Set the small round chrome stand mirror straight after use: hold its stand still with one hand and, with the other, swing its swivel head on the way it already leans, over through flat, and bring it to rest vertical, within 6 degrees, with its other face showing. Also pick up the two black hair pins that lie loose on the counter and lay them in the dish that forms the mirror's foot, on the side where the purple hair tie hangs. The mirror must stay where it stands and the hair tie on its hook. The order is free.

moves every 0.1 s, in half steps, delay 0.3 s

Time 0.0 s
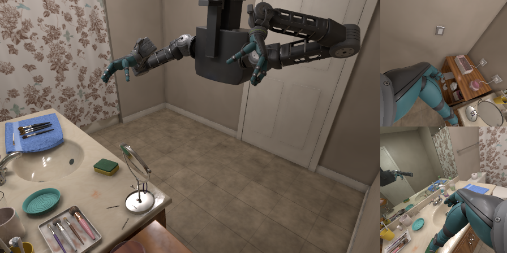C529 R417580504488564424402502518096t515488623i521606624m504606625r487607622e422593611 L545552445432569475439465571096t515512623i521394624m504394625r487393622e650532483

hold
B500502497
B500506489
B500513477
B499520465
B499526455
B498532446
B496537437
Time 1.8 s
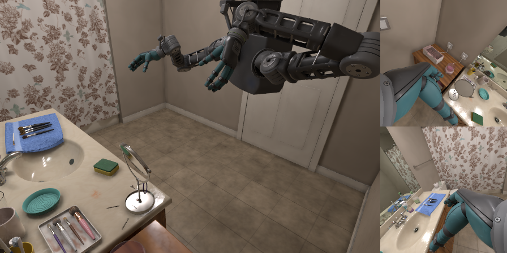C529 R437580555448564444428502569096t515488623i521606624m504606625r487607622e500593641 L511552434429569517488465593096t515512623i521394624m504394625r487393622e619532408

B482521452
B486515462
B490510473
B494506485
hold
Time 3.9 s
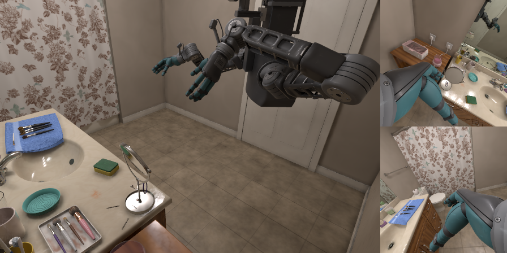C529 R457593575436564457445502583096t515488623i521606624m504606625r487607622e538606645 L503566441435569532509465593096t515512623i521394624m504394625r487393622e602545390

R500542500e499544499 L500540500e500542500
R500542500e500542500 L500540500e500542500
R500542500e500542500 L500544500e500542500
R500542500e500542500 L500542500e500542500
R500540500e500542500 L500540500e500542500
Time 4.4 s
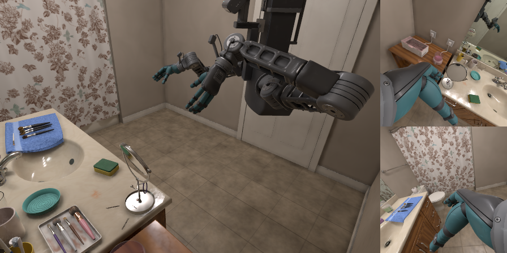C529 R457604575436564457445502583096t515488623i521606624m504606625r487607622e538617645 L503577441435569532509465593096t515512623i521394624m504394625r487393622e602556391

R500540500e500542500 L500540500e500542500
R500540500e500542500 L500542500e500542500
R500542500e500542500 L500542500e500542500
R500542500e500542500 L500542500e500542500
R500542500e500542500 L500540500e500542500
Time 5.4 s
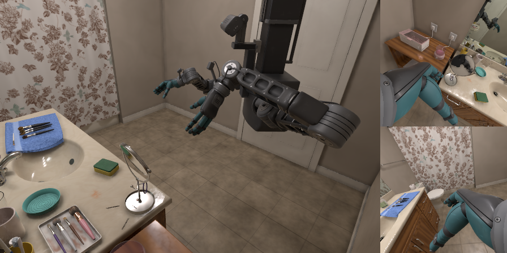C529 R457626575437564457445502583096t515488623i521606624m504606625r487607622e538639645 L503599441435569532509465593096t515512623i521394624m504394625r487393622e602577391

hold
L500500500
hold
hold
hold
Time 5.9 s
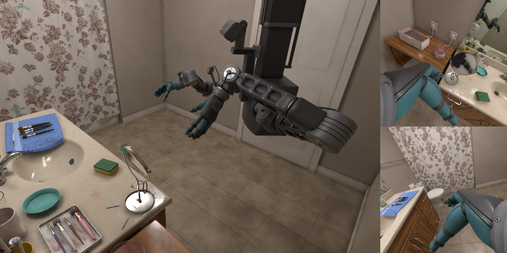C529 R457628575437564457445502583096t515488623i521606624m504606625r487607622e537642645 L503600441435569532509465593096t515512623i521394624m504394625r487393622e602580391

Li498500500m500512501r500507501
Li496500500m500543488r500533498
Li495500500m501559464r502562474
Lm502546454r502556453
Li498500500m502521464r504532449
Lm501505484r502508471
Lm501502493
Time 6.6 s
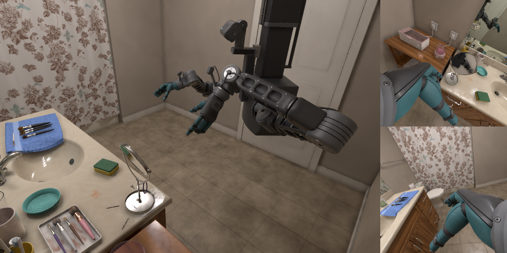C529 R457628575437564457445502583096t515488623i521606624m504606625r487607622e537642645 L503600441435569532509465593074t515512623i516395624m505451594r488452599e602580391

Lm500501495r500500495
L497504495500502500500t500490501i499511501
L492514482497510497500t500488501
L484526467496518496500t500487501i500513501
L477538453494526495500t500490497i500513490e537518503
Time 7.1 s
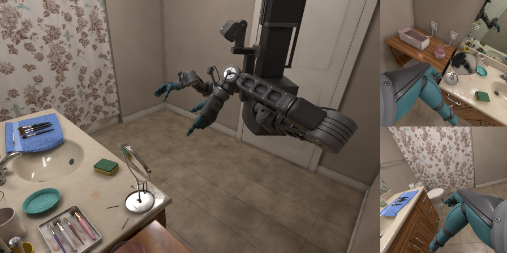C529 R457628575437564457445502583096t515488623i521606624m504606625r487607622e537642645 L503601440435569532510465593069t515511624i515397625m506457575r490460567e602581391

L472546444491532492500t500489491i500513486e547502510
L471552437490536494500t501487483i501511483
L468554434490536494500t501490485i502509490
L466552433488536495500t501489490i502510496
L465554434488536495500t500489496i501510499
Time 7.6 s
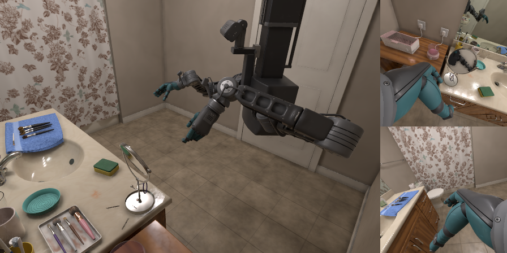C529 R457628575437564457445502583096t515488623i521606624m504606625r487607622e537642645 L497611429448574542531470590036t516489616i515420612m506457574r490460566e611585391

L466554435487536497500t501490499i501510500
L466556435487536497500t501491500i500505500
L466554435486536498500t501494500i501504500
L464554438487536499500t500499500i500501500
L462554440487536499500t499501498i501508497m500500499r500500499
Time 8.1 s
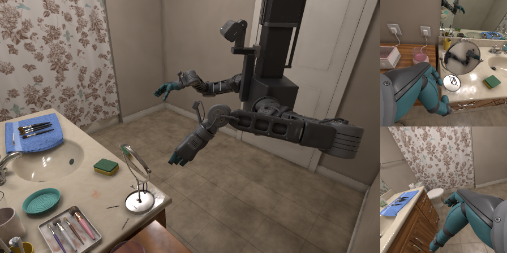C529 R457628575437564457445502583096t515488623i521606624m504606625r487607622e537642645 L489626412467581549558477578014t517474607i517434608m506457574r490460566e610587390

L457554443487536499500t500499500i500501500m500499500r499500500
L450550451486538501500t500498499i500503499r499500500
L445548457486538504500t501491497i501507497m500500498r500500498
L444546458486536504500t500499501i500499501m500500501r501500500
L442548457488536505500t500501501
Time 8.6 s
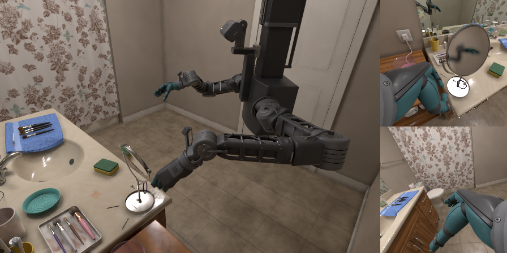C529 R457628575437564457445502583096t515488623i521606624m504606625r487607622e537642645 L479640397484586548581484557009t517471606i518438607m506456574r489460566e599595386

L442548457488536505500
L443548455488536505500r500500501
L445546457489536506500
L444546458488536508500
L445548459488536508500
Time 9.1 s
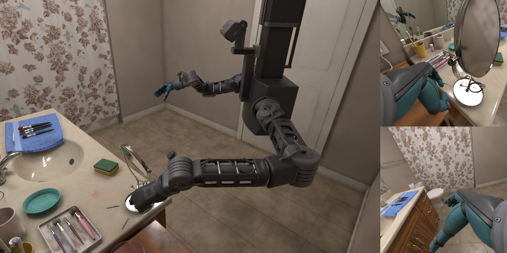C529 R457628575436564457445502584096t515488623i521606624m504606625r487607622e537642645 L464653385495591542596492528008t517470606i518437608m506456574r490460566e580609386

L454544465491530508500
L463532473493524507500
L478522480495516503500
L490510491
hold
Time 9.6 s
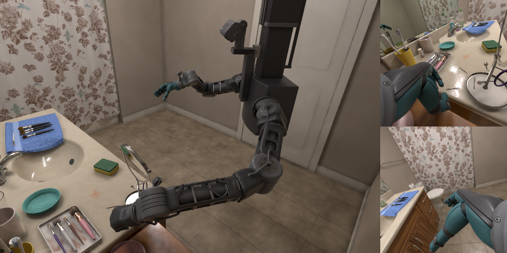C529 R457628575436564457445502584096t515488623i521606624m504606625r487607622e537642645 L452664376501593536600499499008t517470606i518437608m506456574r490460566e557621393

hold
hold
L495512514
L489524528500500503500
L489532536
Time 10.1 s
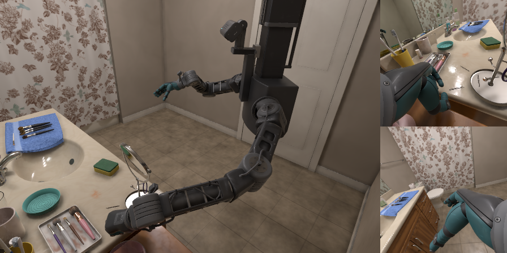C529 R457628575437564457445502583096t515488623i521606624m504606625r487607622e537642645 L450665375502594534600499496008t517470606i518437608m506456574r490460566e554622395

L492530536
L495524530
L497516521
hold
hold
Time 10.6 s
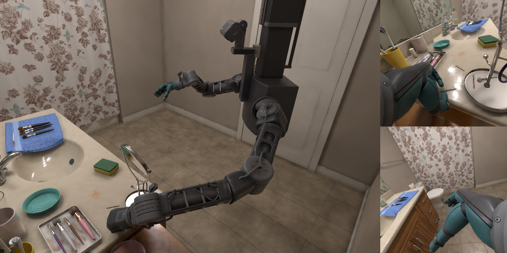C529 R457628575437564457445502583096t515488623i521606624m504606625r487607622e537642645 L448672383501594534600501496008t517470606i518437608m506456574r490460566e556625394

L500500500
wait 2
L497504500
L494508500500500497500
L493510502
L493510502e493496505
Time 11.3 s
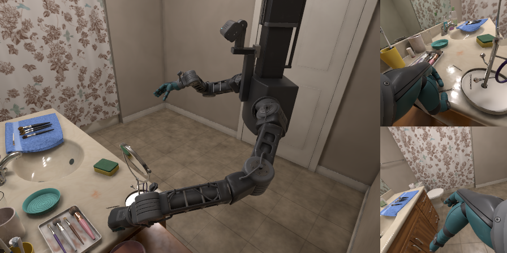C529 R457628575437564457445502583096t515488623i521606624m504606625r487607622e537642645 L448673384501594534600501496008t517470606i518437608m506456574r490460566e556625394

L495510503
L496510502
L493512502
L500500500
Li499499500
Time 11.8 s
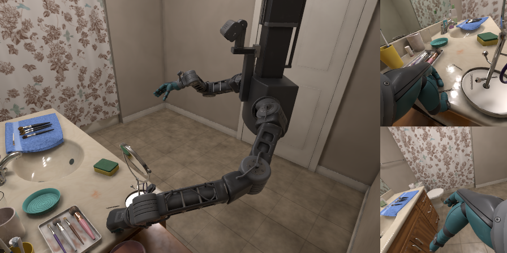C529 R457628575437564457445502583096t515488623i521606624m504606625r487607622e538642645 L447675384502594534600499496008t517470606i518437608m506456574r490460566e554625395

hold
hold
hold
hold
L500502500t500495500i501505500
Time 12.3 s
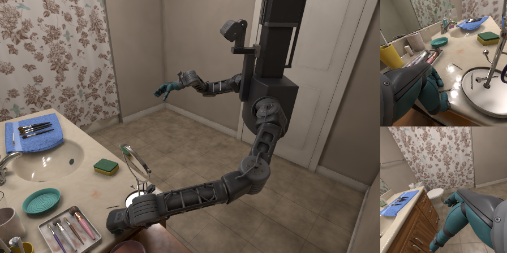C529 R457628575437564457445502583096t515488623i521606624m504606625r487607622e538642645 L447676384502594534600499496009t517470606i518436608m506456574r490460566e554625395

L500504500
hold
Li500505500
L501504501i500505500
Lt499499500
Lt500498500i501505500
Lt500497501
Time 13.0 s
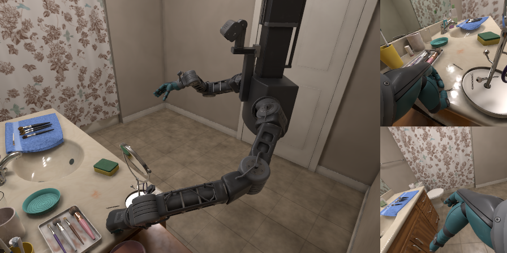C529 R457628575437564457445502583096t515488623i521606624m504606625r487607622e538642645 L446676384502594534600500496000t518465606i519443608m506456574r490460566e554625395

Lt500497501
Lt500497501i500502500
Lt500501499i500502499
Lt500498498i501504497m500500497r500500498
Lr500500497
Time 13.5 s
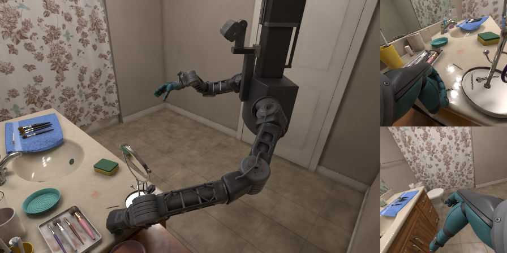C529 R457628575437564457445502583096t515488623i521606624m504606625r487607622e538642645 L447676384502594534600500496000t518462606i519448608m506456574r490460566e554625395

L501496499t500496499i501504498m500500497
L500486494t500497499m500500497r500500497
L499476483i500503499m500500497r500500497
L503470473500498500500t500498499i499502499m500500497
L517472472500488500500m500500497r500499498
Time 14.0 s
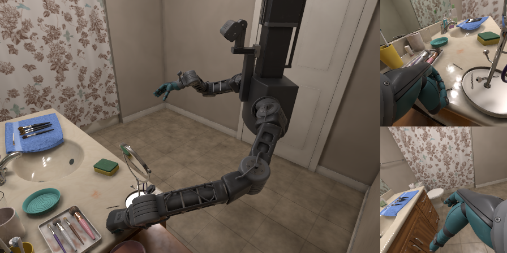C529 R457628575437564457445502583096t515488623i521606624m504606625r487607622e537642645 L447675384502594534600499496000t518463606i520448607m506456571r490460563e554625395

L534476482500478500500i500502499m500500499
L551482497501470499500
L554486508503466497500
L549488517503464497500
L543490524501464499500t500497499i500503499
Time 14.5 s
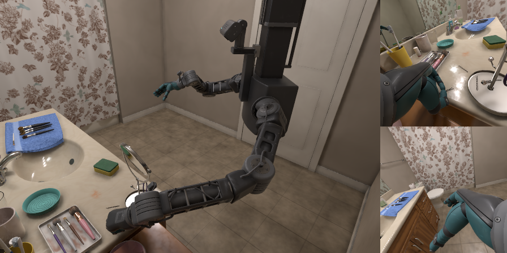C529 R457628575437564457445502583096t515488623i521606624m504606625r487607622e538642645 L451669379498594534600499507000t518463606i519449608m506456567r490459560e564620390

L539490529501464499500t500496498
L536492529504464498500i501504498m500500499r500500499
L532490531504464498500t501495497m500499498r499499499
L530494532504464498500r499499498
L530496532504464498500m500499498
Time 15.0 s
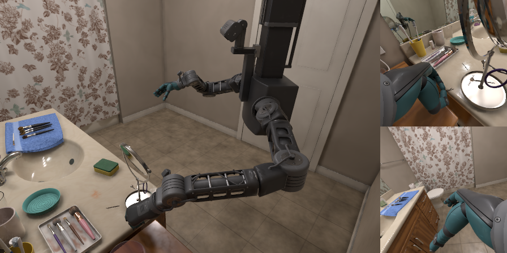C529 R457628575437564457445502583096t515488623i521606624m504606625r487607622e538642645 L463666384489594533592497539000t517463606i519449608m506456568r490459560e582609385

L532498533504464498500
L530500535503462500500
L529502536503462500500
L528502538503464500500
L527504539503464500500t500496498
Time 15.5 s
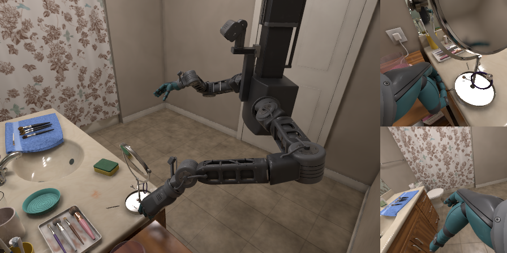C529 R457628575437564457445502583096t515488623i521606624m504606625r487607622e538642645 L471664393479593530575495566000t518463606i520449608m506455565r489458558e590601385

L521506543503464500500t500497499i500503498m500501501
L513508546504464498500m500501502r501501501
L500508548504464498500r501501502
L491506546503468500500m500500502
L489506536501474501500
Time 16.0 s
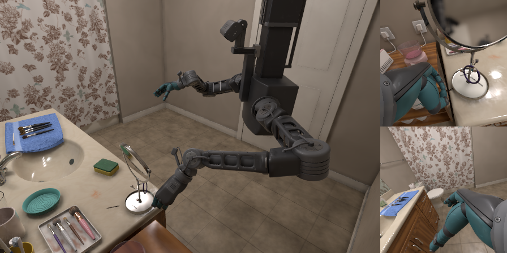C529 R457628575437564457445502583096t515488623i521606624m504606625r487607622e537642645 L477665403470592524549494587000t517463606i519449608m506456565r489458558e589602385

L490504526500482500500
L494502513500490500500
hold
hold
hold
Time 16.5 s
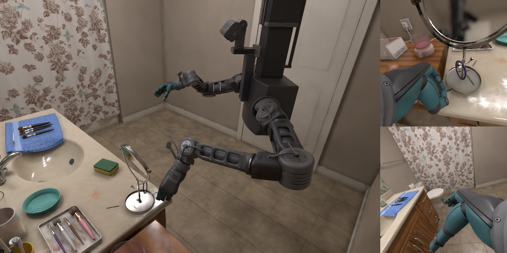C529 R457628575436564457445502583096t515488623i521606624m504606625r487607622e537642645 L475667412465592518528492596000t517463607i519449608m506456567r490459560e580611386

L486506498
L469510496501500499500
L454512497
L450514496499500499500
L456518496499500499500
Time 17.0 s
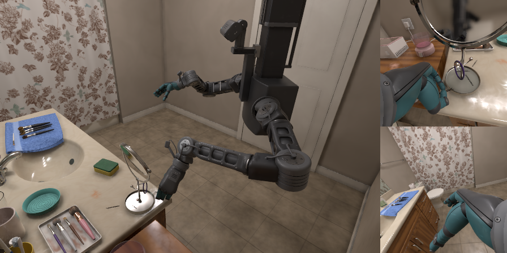C529 R457628575437564457445502583096t515488623i521606624m504606625r487607622e538642645 L473667412465592518527492596000t517463607i519449608m506456567r490459560e577613386

L466520496e471516509
L480520498e482506505
L490516499e492506503
L497510500
L499504499
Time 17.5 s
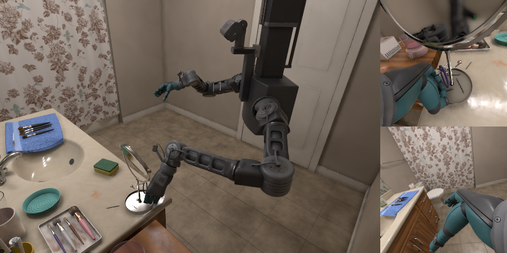C529 R457628575436564457445502584096t515488623i521606624m504606625r487607622e537642645 L462672411466593518527492596000t517463607i519449608m506456567r490459560e569620389

hold
hold
Lt501497499i500502499
Lt500499500i500501500
Lt500501500i500499500
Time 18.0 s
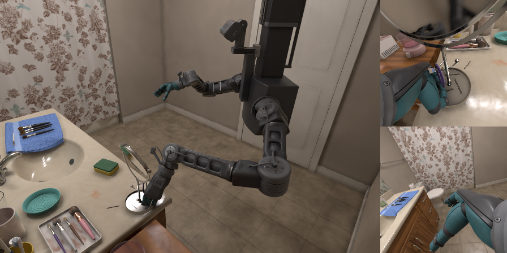C529 R457628575437564457445502583096t515488623i521606624m504606625r487607622e538642645 L462673411466592518527492596000t517463607i519449608m506456567r490459560e568620389

Lt500504500i500497500
Lt500506501i499494500
Lt500510500i499488500m500500502r500501503
Lt500511501m500501504r500501504
Lt499511501r500501505
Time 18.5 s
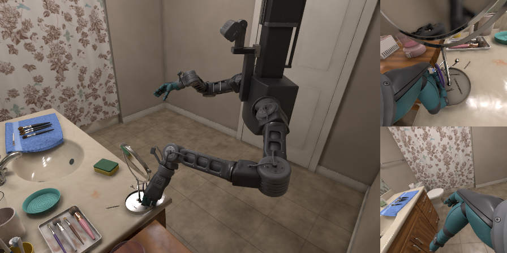C529 R457628575437564457445502583096t515488623i521606624m504606625r487607622e538642645 L462673410466592517527492596000t518464606i519447608m506456568r490459560e568620389

Lt499508501m500500504
Lt498505500m500500503r500500502
L504502504
L512490505t498501500r500500501
L524476506499500501500t498500501
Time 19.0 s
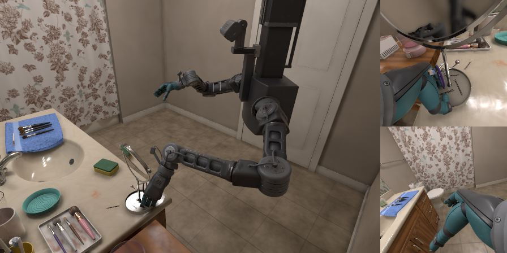C529 R457628575436564457445502583096t515488623i521606624m504606625r487607622e538642645 L461673410466592518527492596014t518476606i518436608m506457572r490460565e568620389

L549468506t499497500
L567466511t500493499
L566452529497508495500t501493499
L550434547494516489500
L535422557492522488500
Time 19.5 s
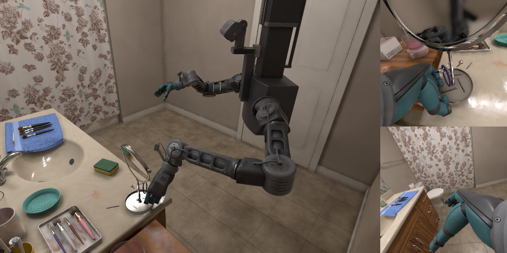C529 R457628575437564457445502583096t515488623i521606624m504606625r487607622e538642645 L469668411465592517527492596014t516475606i518436608m506457574r490460566e576614386

L529420561491522486500t500500501
L531422562491522486500
L529422561491522486500
L529426558489522488500
L526432552489520488500
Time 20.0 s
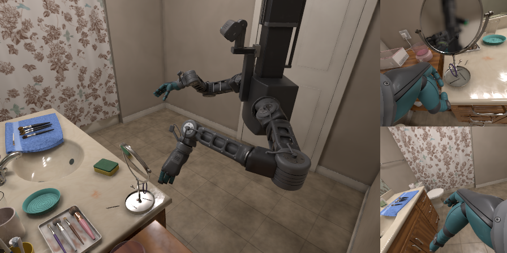C529 R457628575437564457445502583096t515488623i521606624m504606625r487607622e538642645 L481650424476596515540496591008t517469606i518436608m506457574r490460566e576611386

L521446543492516491500
L515460532494512495500
L508478515497506497500
hold
L500500500
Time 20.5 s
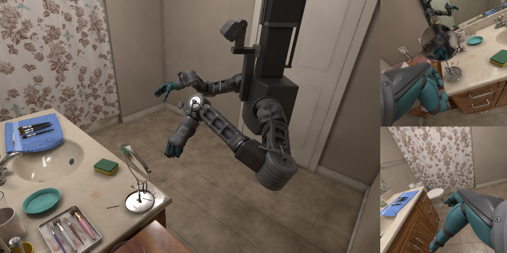C529 R457628575436564457445502583096t515488623i521606624m504606625r487607622e538642645 L488633437487599510555499583009t517470607i518436608m506457574r490460566e566613389

hold
hold
L499500501 B500500501
L497500503500502500500 B500500502
L496500504 B501499504
L493500507500502500500 B501499505
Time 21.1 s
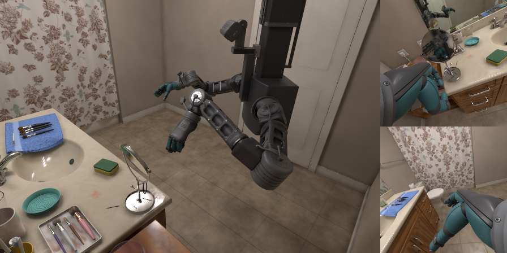C529 R457628575437564457445502583096t515488623i521606624m504606625r487607622e537642645 L489632438488599510556499583009t517470607i518436608m506457574r490460566e565613389

L492500509500504500500 B501499507
L491500510 B501499508
L492500512500504500500 B501499510
L490500515500504500500 B502499512
L487500515500504500500e482500505 B502498513
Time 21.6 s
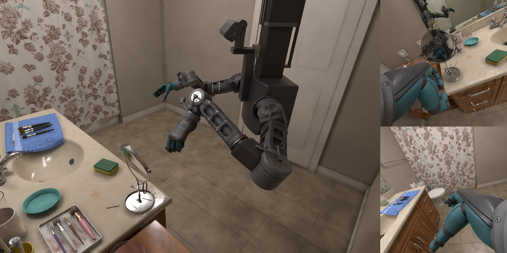C529 R456628572437564455443502582096t515488623i521606624m504606625r487607622e535642644 L488632438488599510557499582009t517470607i518436608m506457574r490460566e565614389

L485500516500506500500 B502497514
L487500521500506500500 B502498515
L484500521500506500500 B503498517
L480498520500508500500 B502497518
L481500521500508500500 B502497519
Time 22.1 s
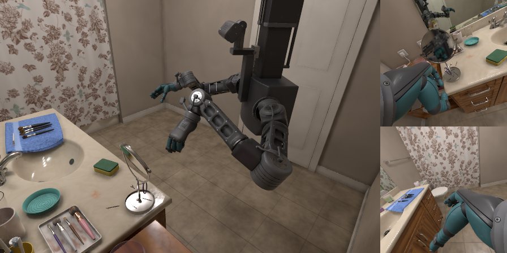C529 R453628566440564453439502579096t515488623i521606624m504606625r487607622e528642641 L489632438488599509557499582009t517470607i518436608m506457574r490460566e566616391

L483502528500508500500 B503497520
L480500525500508500500 B503497521
L476498524500508500500 B503496522
L479500527500510500500 B503496523
L479502527500510500500 B503496524
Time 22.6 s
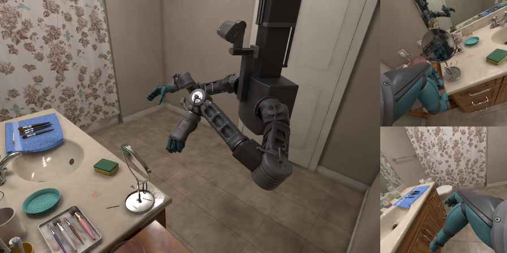C529 R449628557443564448434502575096t515488623i521606624m504606625r487607622e519642638 L489632438488599509557499582009t517470607i518436608m506457574r490460566e567618393

L476500527500510500500 B503497524
L475498528500508500500 B503496524
L475500528500508500500 B503496525
L476502530500510500500 B503496525
L476500530500512500500 B503495525
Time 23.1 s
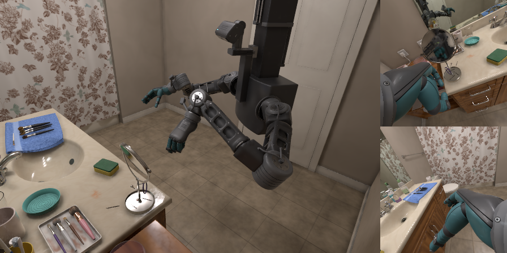C529 R445628546448564444428502569096t515488623i521606624m504606625r487607622e508642632 L489631438489599509556499583009t517470607i518436608m506457574r490460566e569619395

L475498528501510501500 B503495526
L474500530501510501500 B503496526
L475500528500510500500 B502496526
L476500527500510500500 B502495525
L475502528500510500500 B503495525
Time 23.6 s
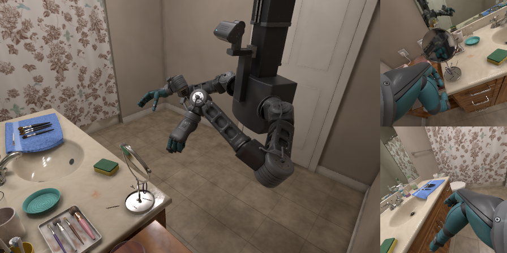C529 R443628534453564439422502562096t515488623i521606624m504606625r487607622e497642625 L489632438488599510556498583009t517470607i518436608m506457574r490460566e572621398

L473500527500510500500 B503495524
L473498524499508501500 B502496524
L477500525500508500500 B502496524
L479502527500510500500 B501496523
L476500524500510500500 B501496522
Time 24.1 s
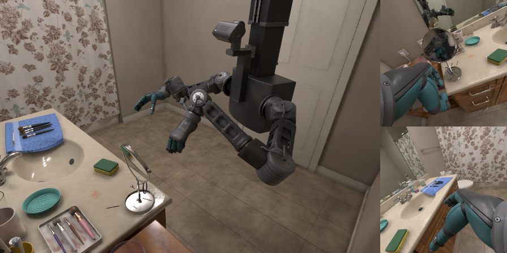C529 R441628522459564435416502555096t515488623i521606624m504606625r487607622e487642618 L489631437488599509556499583009t517470607i518436608m506457574r490460566e575621402

L477500525500508500500 B502496521
L479498521500508500500e483496507 B502496521
L478498518500508500500e483494507 B501496520
L481502518500506500500e483494507 B501496518
L483502519500506500500e483502507 B501497517
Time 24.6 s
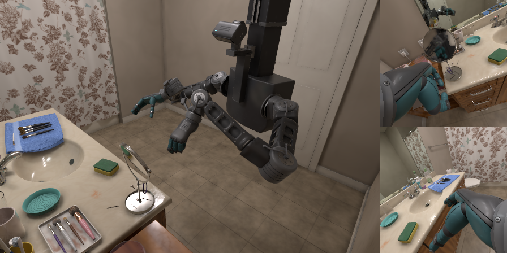C529 R441628512464564432412502548096t515488623i521606624m504606625r487607622e479642612 L490632437489599509556499583009t517470607i518436608m506457574r490460566e578621405

L483498517501506501500e486502507 B501497516
L482500514501506501500 B501497515
L485500514500506500500 B501497513
L488500513 B501498512
L489500512500504500500 B500498510
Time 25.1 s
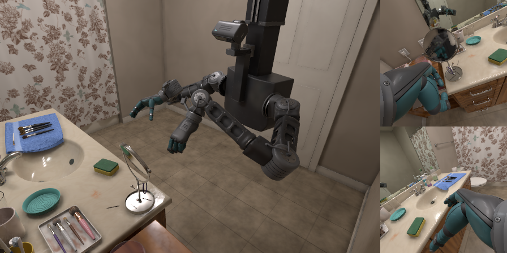C529 R442628504469564430409502542096t515488623i521606624m504606625r487607622e474641606 L490632437488599510556498583009t517470607i518436608m506457574r490460566e580621408

L491500508 B500498509
L493502507500502500500 B501499507
L493500505500502500500 B501499506
L495498503 B500499504
L499500504 B500499503
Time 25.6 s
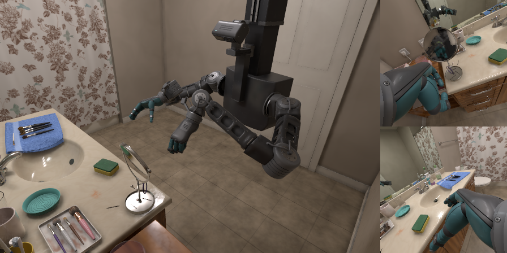C529 R443628500471564429408502539096t515488623i521606624m504606625r487607622e471641603 L490632437489599509555498583009t517470607i518436608m506457574r490460566e581621409

hold
hold
hold
hold
hold
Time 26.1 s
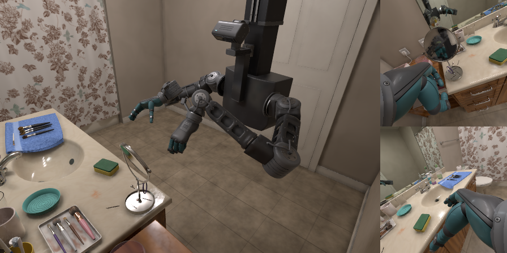C529 R443628499472564429407502538096t515488623i521606624m504606625r487607622e470641602 L490632437489599509555498584009t517470607i518436608m506457574r490460566e582621410

Ri499500500m500493500r500499500
Ri497500500m500467494r500480501
Ri495500500m501444473r501448487
Ri495500500m502448456r502437457
Rm502470460r502456447
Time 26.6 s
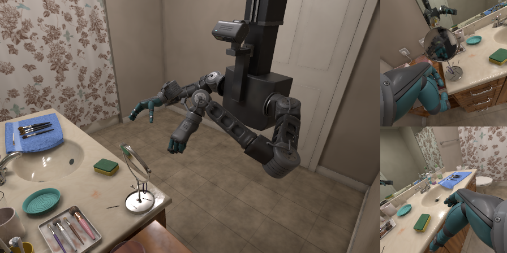C529 R443628499472564429407502538096t515488623i520606624m504596625r487602622e470641602 L490632437489599509555498583009t517470607i518436608m506457574r490460566e582621410

Rm501491477r502484459
Rm501498492r501498485
Rm500499494r500500494
Rm500500496r500500497
hold
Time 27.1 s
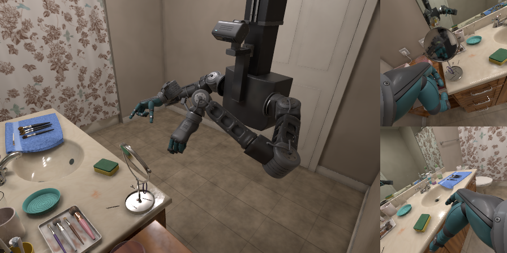C529 R443628499472564429408502538072t515488623i515605624m506544579r490540569e470641602 L490632437489599509555498583009t517470607i518436608m506457574r490460566e582621410

hold
Lt507497502i499495503m500500503
Lt529483501i498475510m499498520r500501510
Lt544465493i501448506m497463549r498486540
Lt541450479i506434490m497410539r494440553
Lt518445469i509450483m499393505r492398523
